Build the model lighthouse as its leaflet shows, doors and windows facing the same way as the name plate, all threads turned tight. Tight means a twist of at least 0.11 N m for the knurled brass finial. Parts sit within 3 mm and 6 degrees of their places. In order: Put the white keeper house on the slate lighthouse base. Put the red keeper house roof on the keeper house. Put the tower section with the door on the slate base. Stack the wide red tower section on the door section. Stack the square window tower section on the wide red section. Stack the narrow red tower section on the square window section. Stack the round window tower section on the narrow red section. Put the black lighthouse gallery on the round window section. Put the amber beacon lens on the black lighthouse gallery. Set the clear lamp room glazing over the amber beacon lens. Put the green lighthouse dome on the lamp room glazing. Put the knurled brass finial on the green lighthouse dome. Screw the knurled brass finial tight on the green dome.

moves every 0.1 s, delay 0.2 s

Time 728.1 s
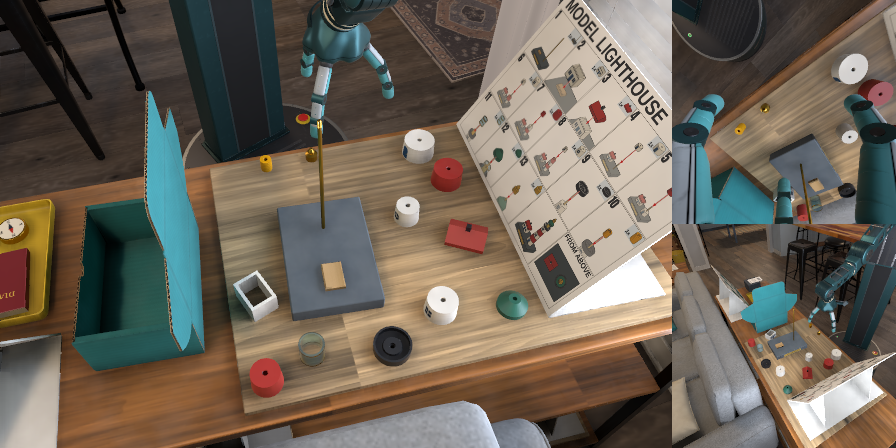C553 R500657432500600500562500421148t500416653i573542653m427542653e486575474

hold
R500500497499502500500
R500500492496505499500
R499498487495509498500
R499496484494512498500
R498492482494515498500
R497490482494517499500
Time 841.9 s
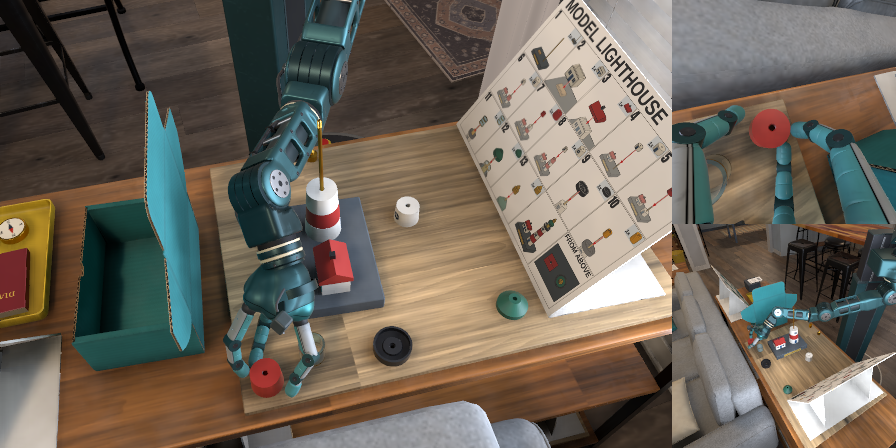C553 R472689330468577444413500549047t500441653i515509653m485509653e492648434

Rt500509500i497498500m503498500
Rt500507500
Rt500509500i497498500m503498500
Rt500510499i496498499m504498499
Rt500510498i495497498m505497498
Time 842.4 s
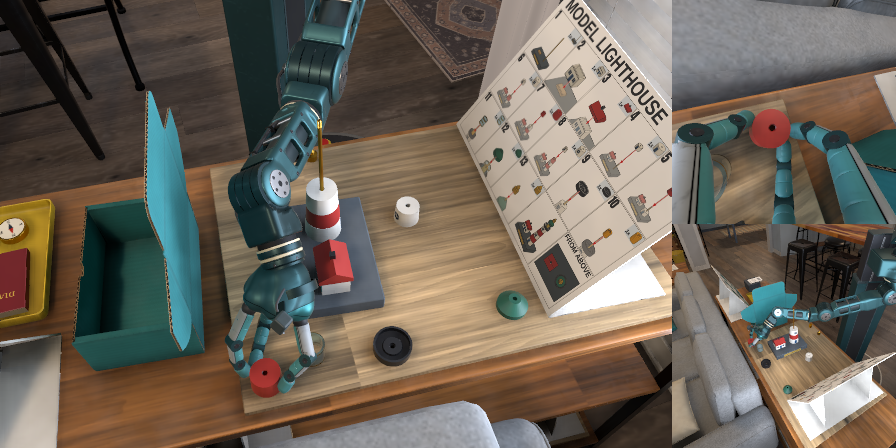C553 R472689330468577444413500549035t500453653i513507653m487507653e492648434

R500501500t500511498i494497497m506497497
hold
hold
R500500500m504497498
R500497500
R500493500e500495501
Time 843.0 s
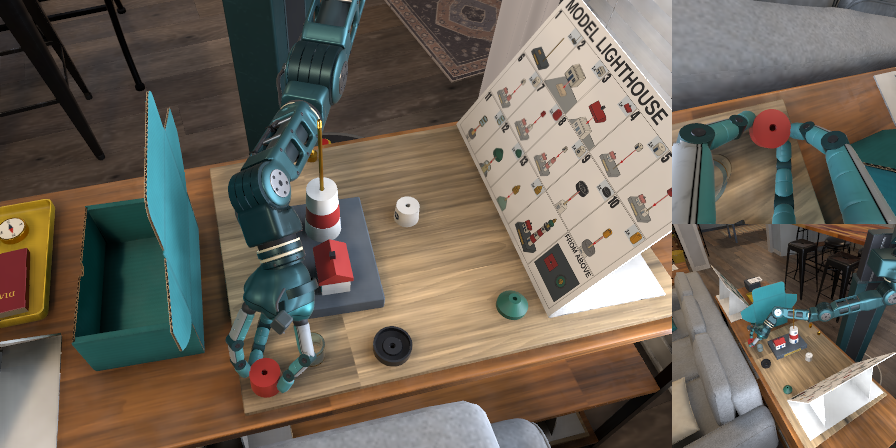C553 R472689330468577444413500549033t500454653i512507653m488507654e492648434

R500487500499501500500e500489501
R500483500i495497498e500484501
R500481500e500481500
R500478500e500480500
R500474500e500479500
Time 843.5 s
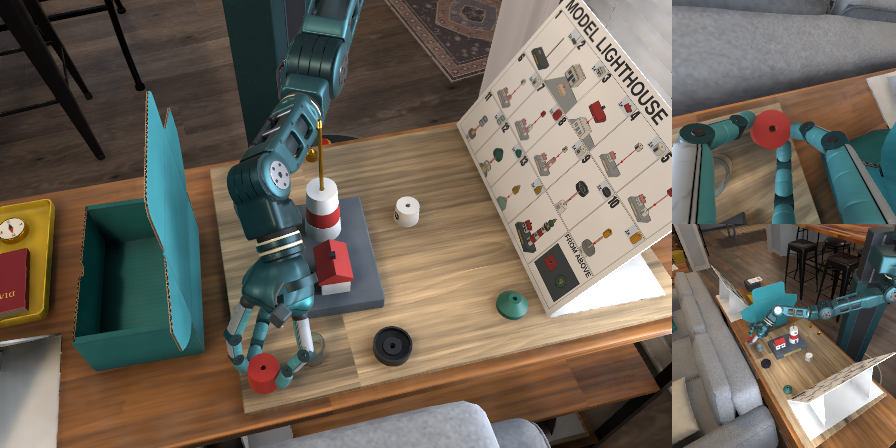C553 R472684330468576444414500550033t500454653i512507653m488507654e492644435

R500475501e500479500
R500476501e500478500
R500478500e500477500
R500477500e500477500
R500477500e500477500
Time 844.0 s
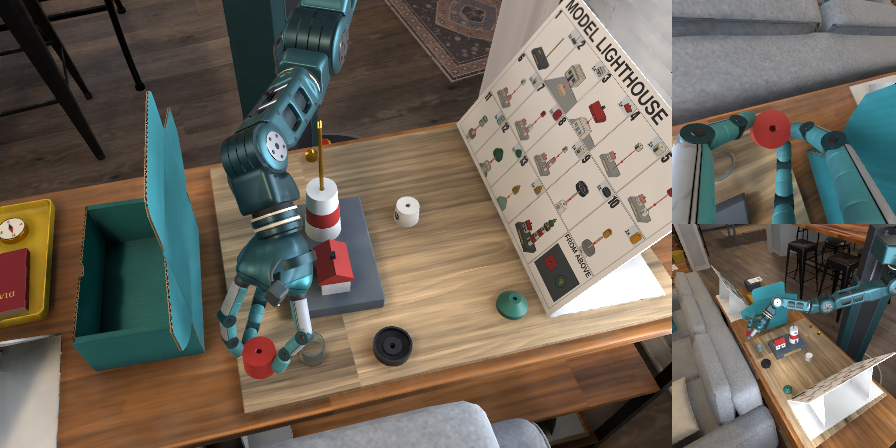C553 R472671330468576444414500550033t500454653i513507654m488507654e492632435

R500478500e500477500
R500478500e500478500
R501477500e500479500
R501478500e500479500
R500478500e500479500
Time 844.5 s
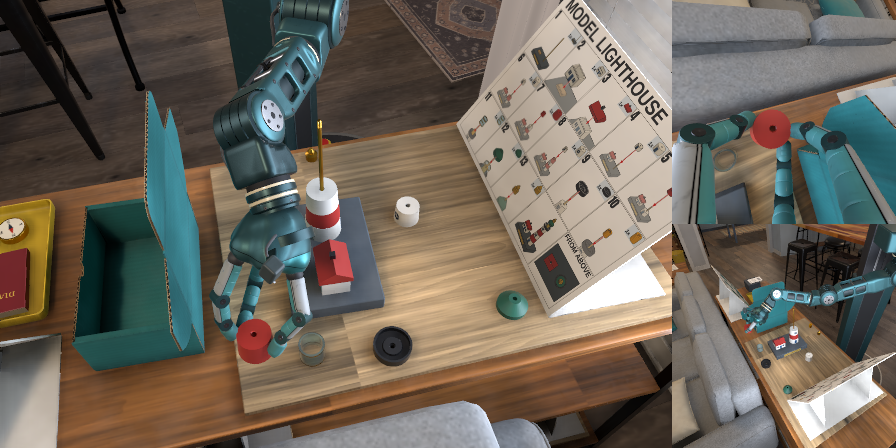C553 R472658330468576444414500550033t500454653i513507654m488507654e492620434

R500479501e499480500
R500478501e499479500
R500480500e500477500
R500479500e500477500
R500478500e500478500
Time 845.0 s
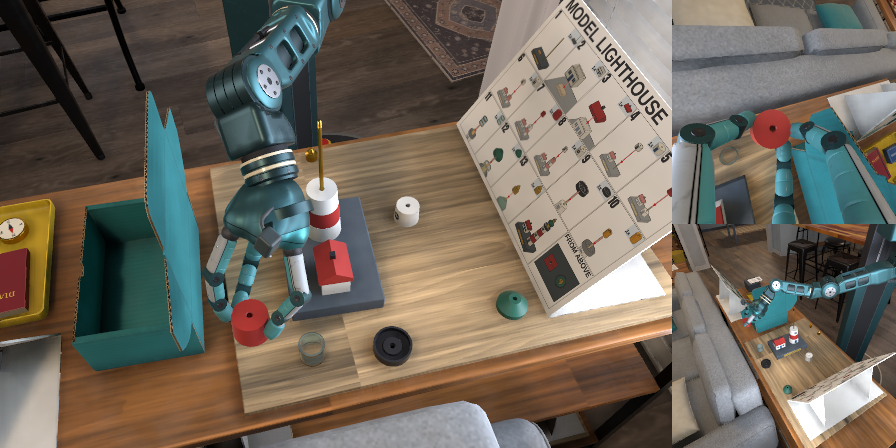C553 R472647330468576444414500550033t500454653i513507654m488507654e492608434

R500477501e500478500
R500478500e500478500
R500478500e500478500
R500477500e500478500
R500478501e500479500
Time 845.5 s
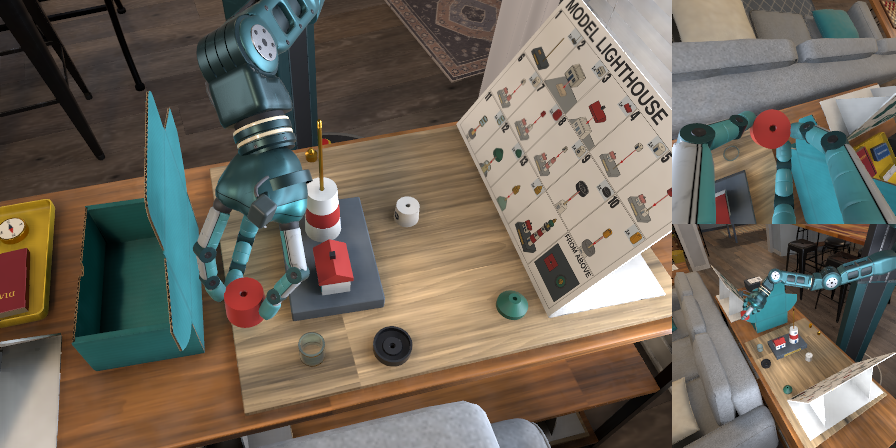C553 R472635330468576444414500550033t500454653i513507654m488507654e492596434

R500478501e500478500
R500477500e500477500
R500477500e500477500
R500479500e500478500
R500480500e500479500
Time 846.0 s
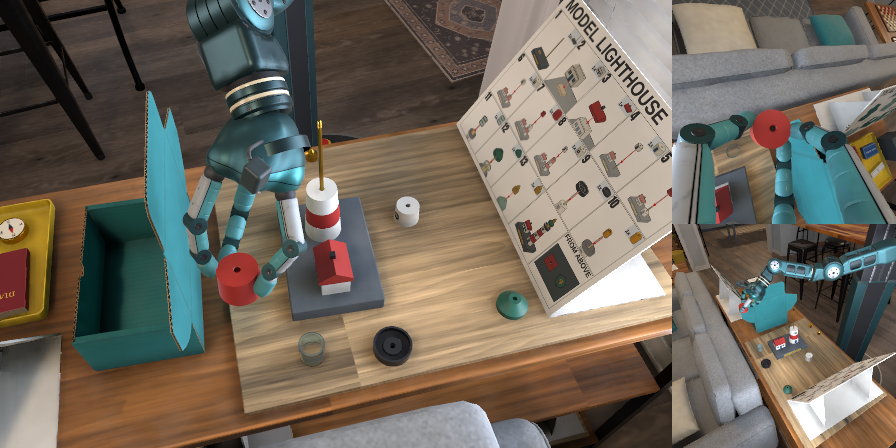C553 R472623330468576444414500550033t500454653i513507654m488507654e492584434

R500481500e500480500
R500484501e500481500
R501488501e500484500
R500493500
R500497500
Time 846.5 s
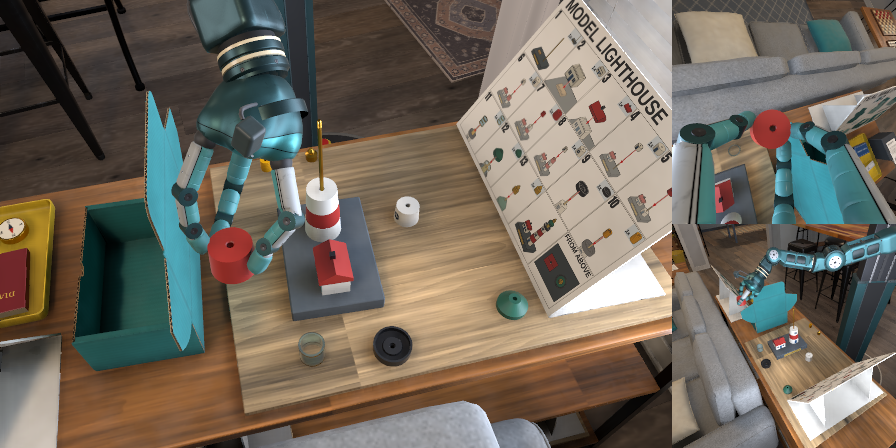C553 R472612330468576444414500550033t500454653i513507654m488507654e492573435

hold
hold
hold
R503500510501496499500
R506502520501493499500
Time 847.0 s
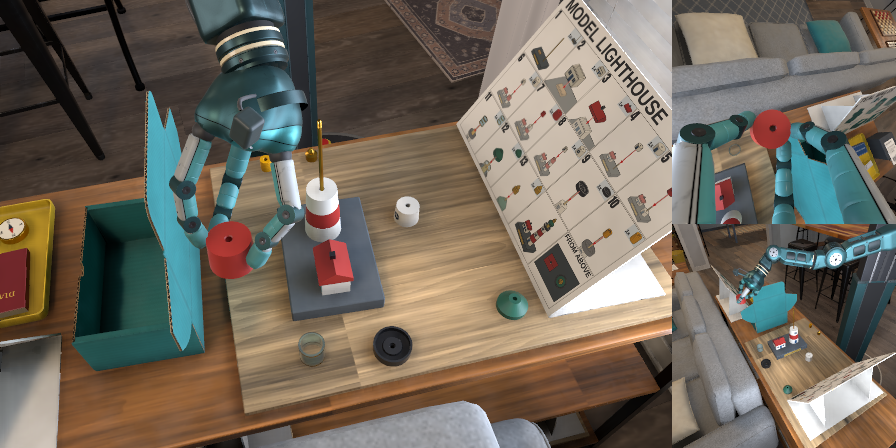C553 R472611330468576444414500550033t500454653i513507654m488507654e492571435

R508504530501491499500
R510503537501490498500
R512503543501489499500
R513503546501489499500
R514503548500490500500
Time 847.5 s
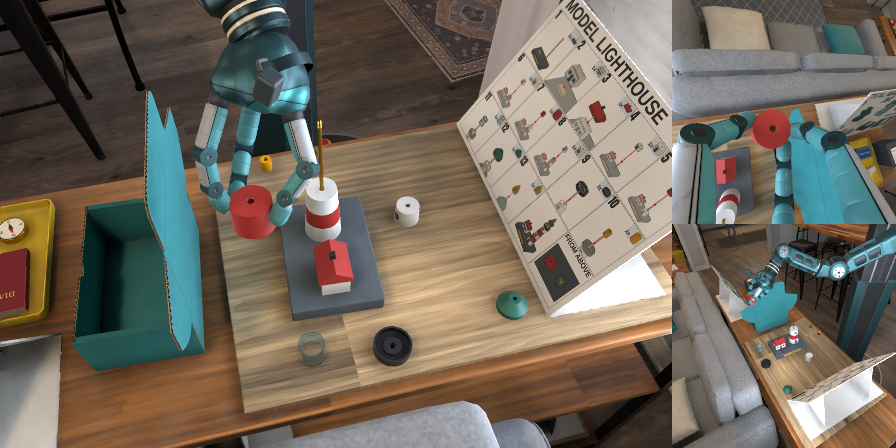C553 R476612344478578441407502537033t500454653i513507654m488507654e491587442

R513503548500491500500
R514503548500491500500
R514503547500492500500
R513504545500492500500
R513505541500493501500
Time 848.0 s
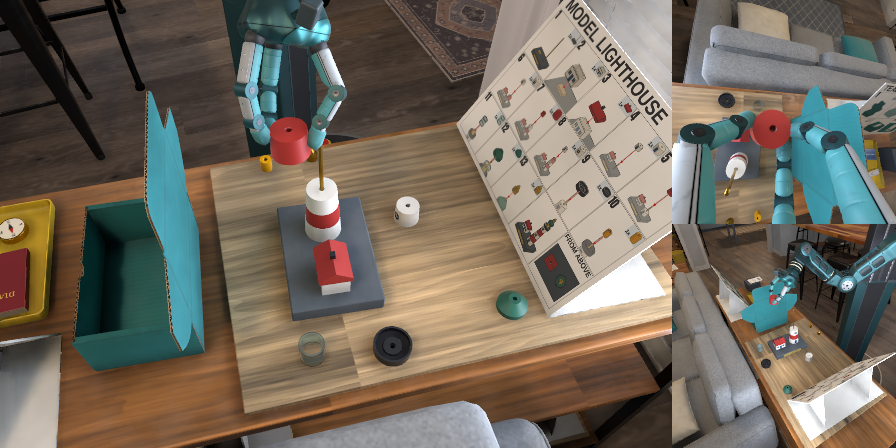C553 R483613369488577437402501520033t500454653i513507654m488507654e492606458

R511505536500494501500
R510507529500495500500
R506511518501497500500
R502514508
R500509502
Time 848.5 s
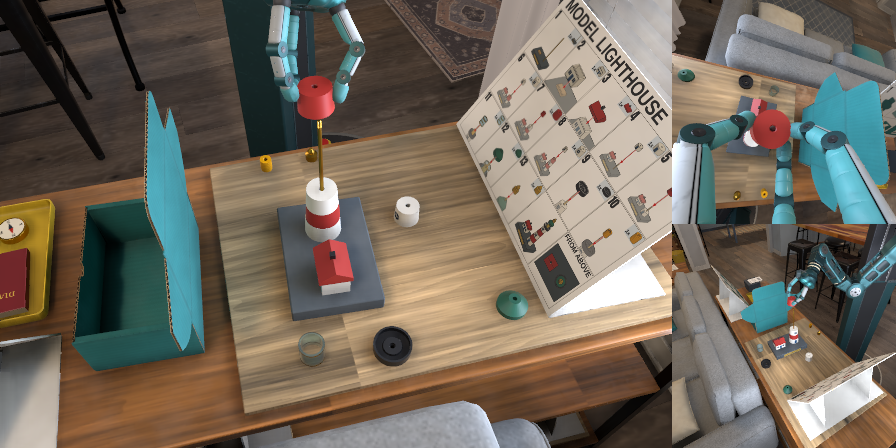C553 R489616388494576436400500509033t500454653i513507654m488507654e494616471

hold
hold
R501500500
hold
R501502500501500500500
R500504500502500499500
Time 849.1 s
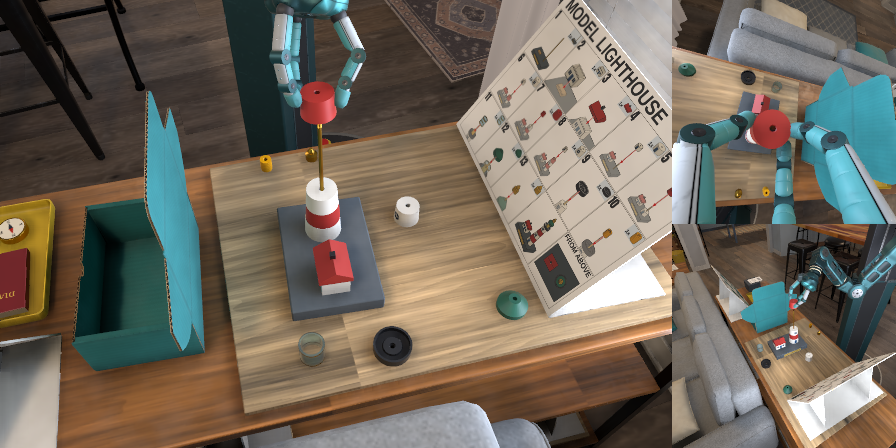C553 R489620389495577436400500509033t500454653i513507654m488507654e495618474

R500505500502500499500
R500505500502500500500
R501505500502500500500
R501504500
R500504500
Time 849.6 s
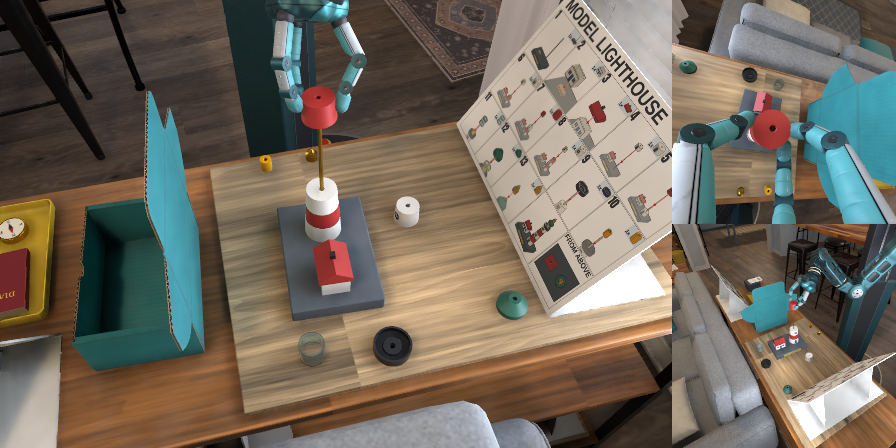C553 R490622389495579439400500509033t500454653i513507654m488507654e495618474

R500505500
R500505500
R500506500
Rm503498499
R501502499
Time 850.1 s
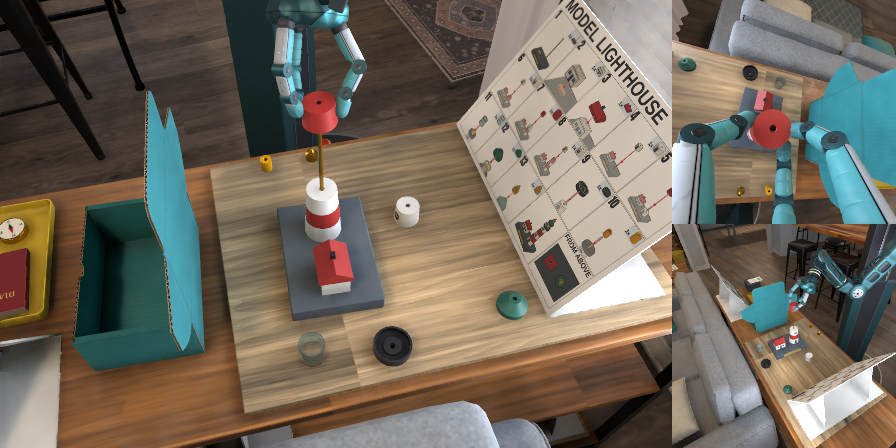C553 R490624389495579439400501509033t500454653i513507654m488507654e496618474

hold
hold
R501508499m504498498
R501517499
R501525500
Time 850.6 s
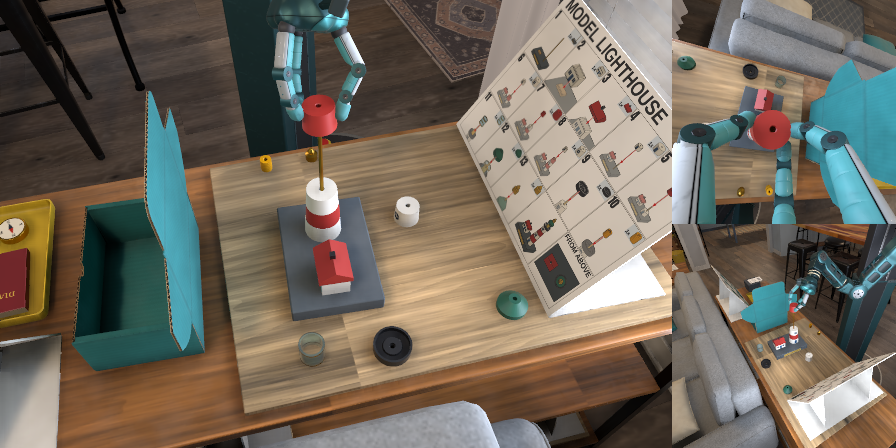C553 R490625389495579439400501509033t500455653i513507654m487507654e496618475

R500533499
R500536500
R500537501
R500535501m505497498
R500531501
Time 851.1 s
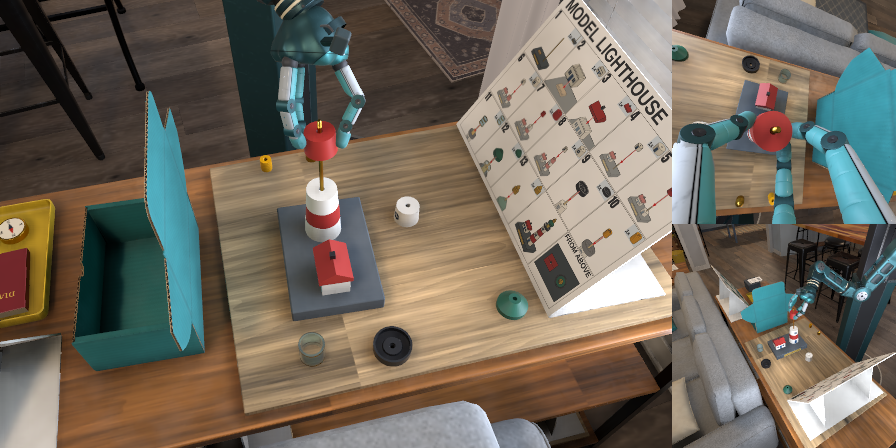C553 R490639389495580440400501509034t500455653i513507654m487508654e498622480

R500526501
R500522501
R500516500
R501510500
R501505500
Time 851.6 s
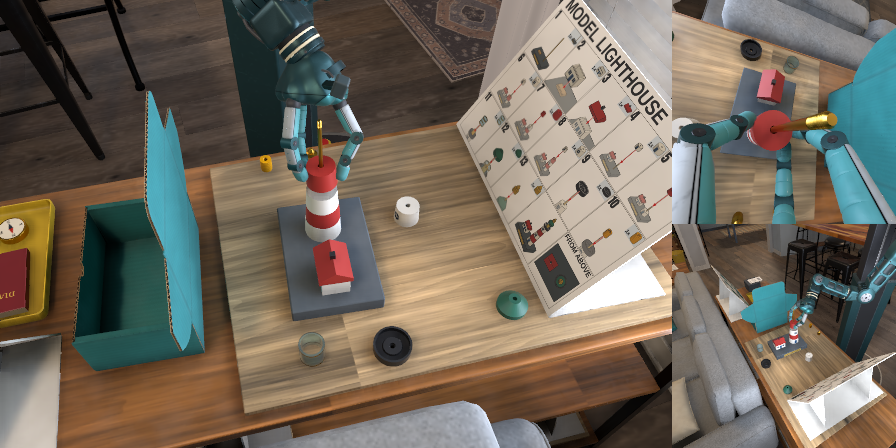C553 R490655389495579439400500509034t500455653i513507654m487508654e500624485

hold
hold
Rt500490500i499500500m501500500
Rt500491500
R501501500t500491500
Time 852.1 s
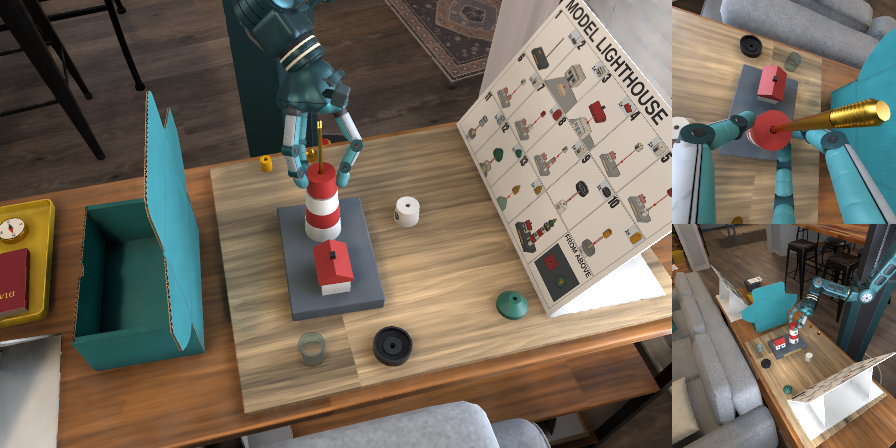C553 R490657389495579439400500509034t500455653i513507654m487508654e500624485

R501500500t500491500
Rt500492499
Rt500495500i499499499
Rm501499499
hold
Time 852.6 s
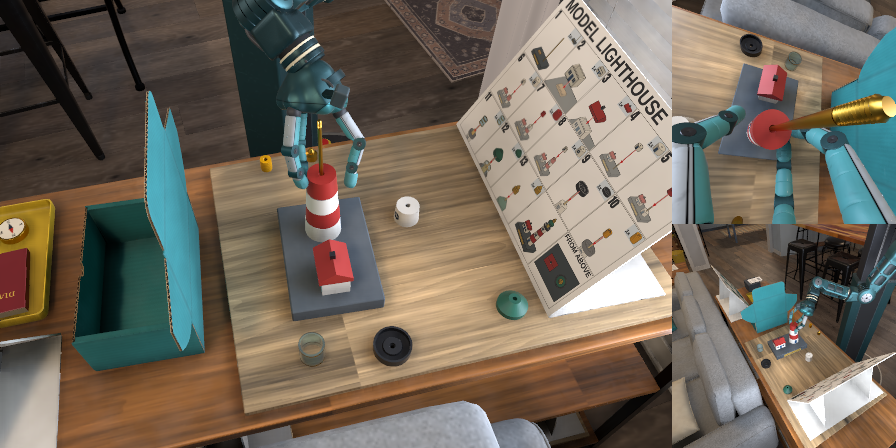C553 R490658389495579439400500509044t500440653i513508655m487508654e500624486

hold
hold
R500491507i499500500m501499500
R500482514500499500500
R504481521501497500500i498499500
R510486524503493501500i500500499m499500500
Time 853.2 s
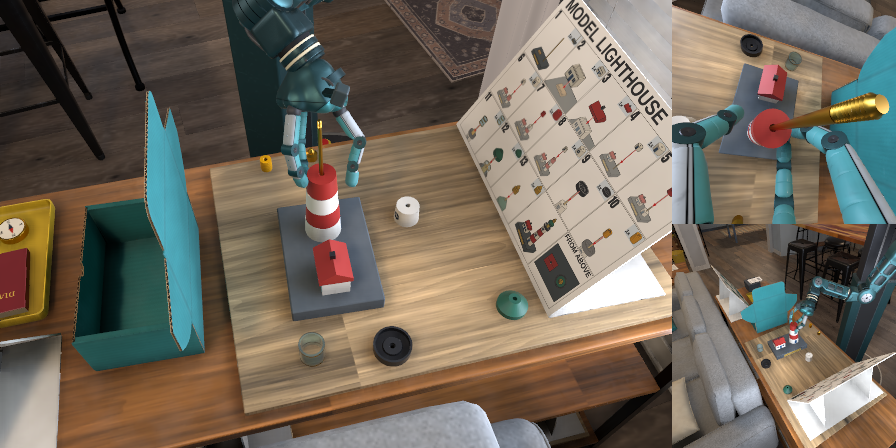C553 R490656390495579439400500509044t500439653i513508654m487508654e501624486

R513495518504491501500t500501500i501501499m498501500
R508501507i503501499m498501499
Rm498501499
hold
hold
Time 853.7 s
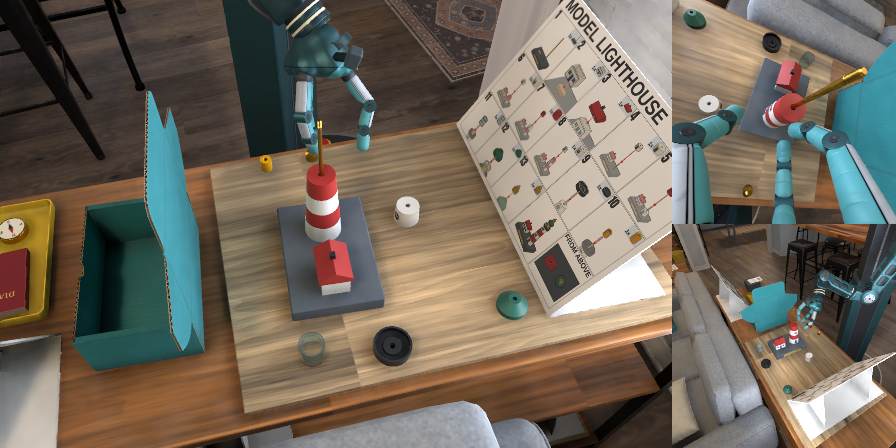C553 R494651400500582442400499499044t500440653i513508653m486508653e502625490

R507503503501496500500
R515506505503492501500i501500499
R520509505504488501500
R523512502505485501500
R526514499506483501500
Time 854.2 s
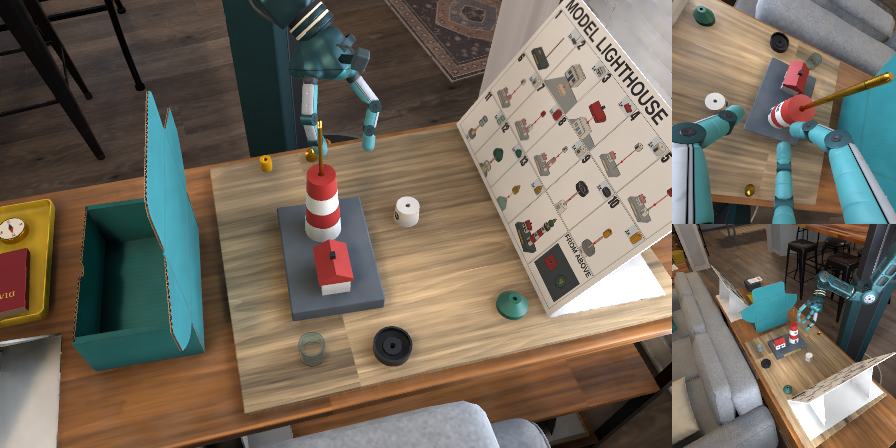C553 R496652400503582443400499495046t500440653i515509653m485509653e502625489

R527515496506483502500
R526516493506482502500
R526517491506482502500
R526518490506483502500
R525519490505484502500
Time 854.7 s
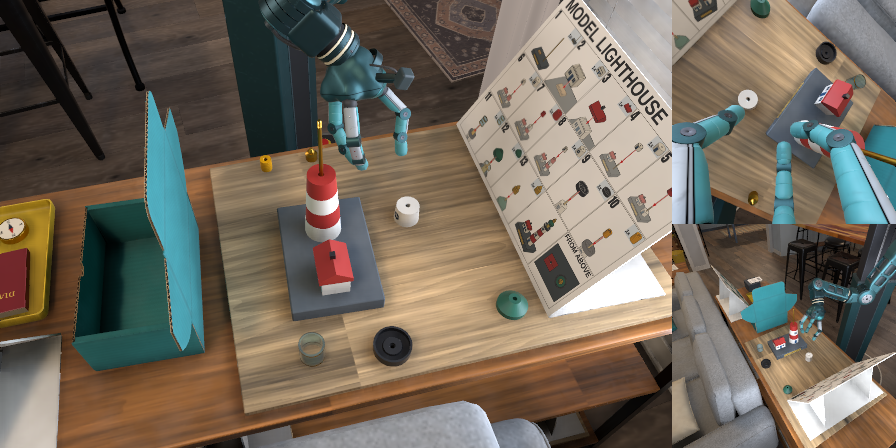C553 R510659401515588454406498466046t500440653i515509652m485509653e503623481

R521520492505486501500
R517521494504489501500
R510521496502493501500
R502520499
R499512501
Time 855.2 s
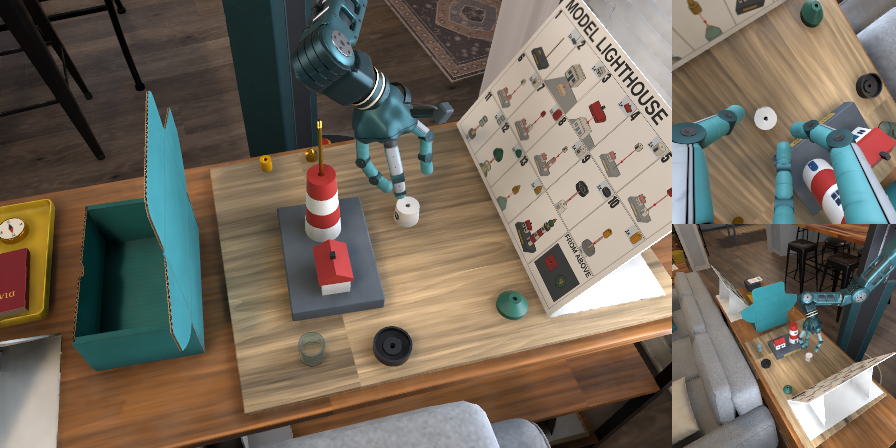C553 R524672396523593470421500438047t500440653i515509652m485509653e506616467

hold
R500500500
hold
Rt500506499i502501500m498501500
hold
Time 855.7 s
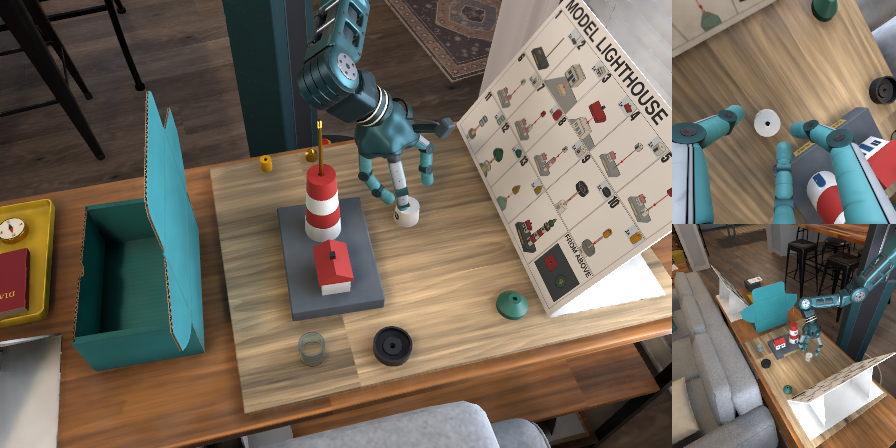C553 R524677396524593471423500436047t500440653i515509652m485509653e506615466

Rt500505500
hold
hold
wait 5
R500508501
R501516501
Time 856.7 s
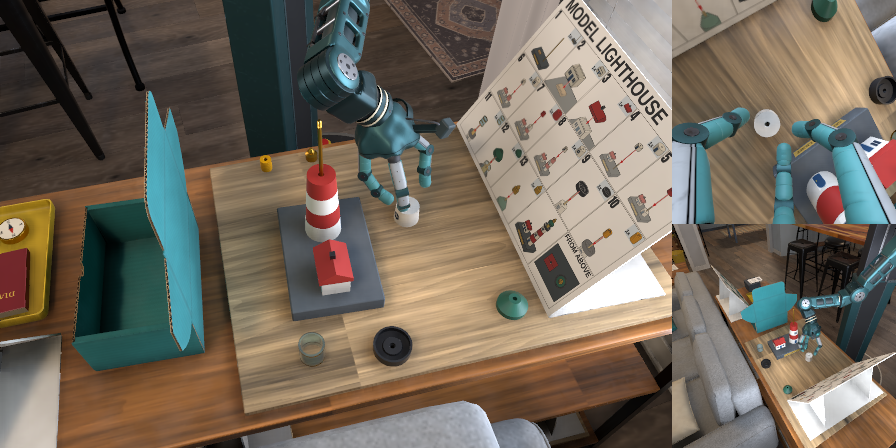C553 R524677396524593471423500436045t500446653i517510652m483510653e506615466

R501519501
R500519500
R500516501
R501511501
R502506501
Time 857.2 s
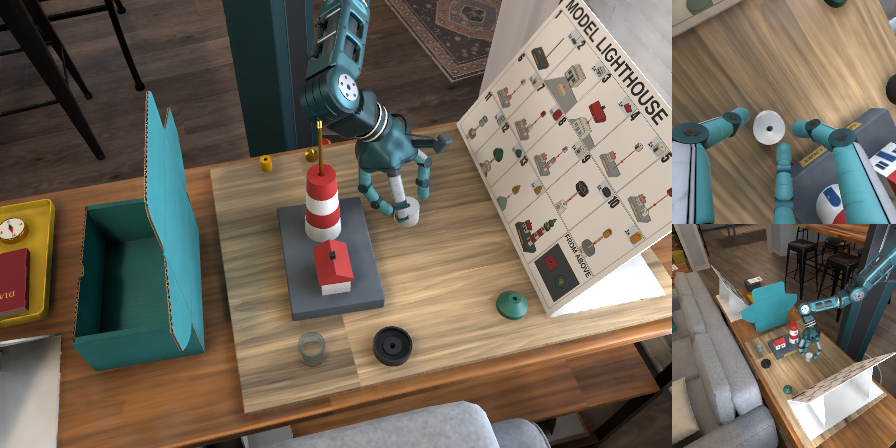C553 R525686396524593471423500436045t500446653i517510652m483510653e506614464

R502503502
hold
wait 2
R500500500t500509499i497499500m503499500
hold
Rt500508499
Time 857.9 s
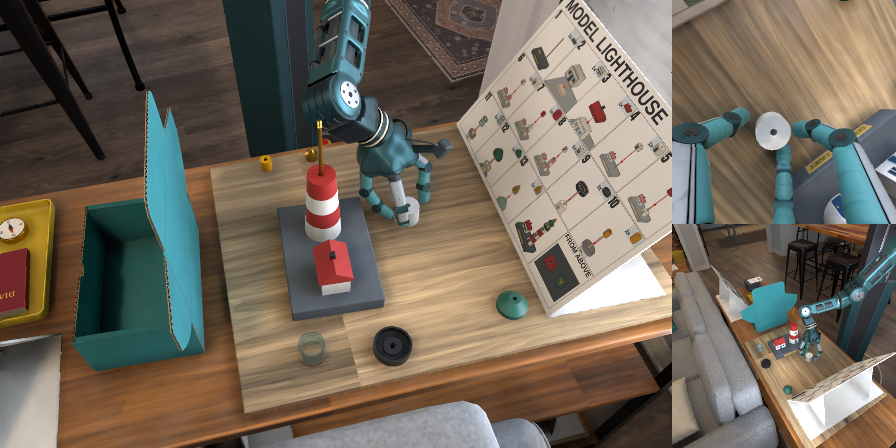C553 R525688396524593471423500436045t500446653i517510652m483510653e506613464

Rt500506500i497499500m503499500
Rt500505500
Rt500505501i497499500m503498500
Rt500505501m503498500
Ri497499500
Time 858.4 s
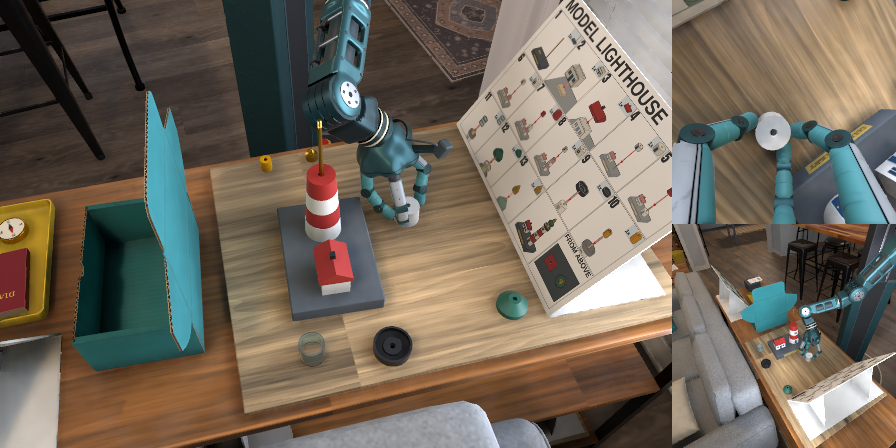C553 R525688397524593471423500436032t500458652i514508652m487508653e506613464

Rt500506500m503498500
Rt500509499m504498499
Rt500510498i497498500m505497498
hold
R500499499t500510498
R500489499
R501478500
R503476501498495502500
R505479501495488504500
